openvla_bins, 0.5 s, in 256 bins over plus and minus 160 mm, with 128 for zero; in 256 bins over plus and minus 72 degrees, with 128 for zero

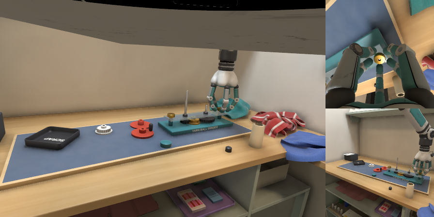R 234 -4 831, -5 96 27, 56 25 -79, 35, tips 0 -25 147, 24 -8 147, 15 20 146, -15 21 147, -24 -8 147. Camera 289, 5 -96 -27

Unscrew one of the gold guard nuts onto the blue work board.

127 128 128 128 131 129 41 128 133 128 123 129 128 125 124 128 131 124 128 134 130 128
